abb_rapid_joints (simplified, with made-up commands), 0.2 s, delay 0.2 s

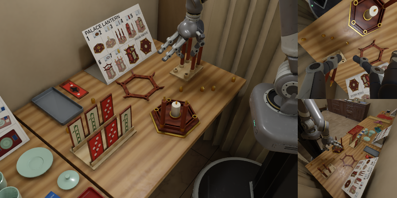R joints 17 15 -22 114 -8 61 -88, 434 -279 239, 2 1 -100, 89 46 2, 33, tips 0 -29 176, 30 125 157, 0 27 178, -30 124 157. Torso joints 757. Base. Camera 457 806 969, 10 -71 -69, -99 -16 2
MoveAbsJ [17.4,14.9,-22.4,114.4,-7.9,60.6,-87.9], v10, fine, tool0;
g_MoveTo 32.7;
Set_thumb [0.0,-29.0,175.7];
Set_index [30.3,125.0,156.7];
Set_middle [0.0,27.0,178.1];
Set_ring [-30.3,124.5,156.8];
Set_torso [756.7];
Set_base [0.0,0.0,0.0];

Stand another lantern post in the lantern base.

MoveAbsJ [28.0,22.5,-24.8,104.8,-5.7,64.5,-97.8], v300, fine, tool0;
g_MoveTo 32.9;
Set_thumb [0.0,-29.2,175.7];
Set_index [30.3,124.9,156.6];
Set_middle [0.0,26.8,178.0];
Set_ring [-30.3,124.0,157.3];
